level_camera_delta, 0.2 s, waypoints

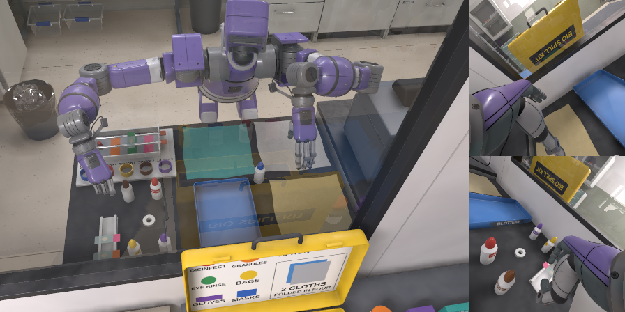R -336 1041 735, 3 100 -3, 54 -4 -84, 21, tips 17 22 107, 17 71 107, 6 44 74, -10 40 66. L 222 907 794, 0 100 0, -16 0 99, 96, tips 15 12 123, 21 -106 124, 4 -106 125, -13 -107 122. Base. Camera 1169, 4 76 64, 100 -5 0

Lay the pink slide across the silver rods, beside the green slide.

R498500462499516501501t500500500i500500500m500500500r500500500 L500500500
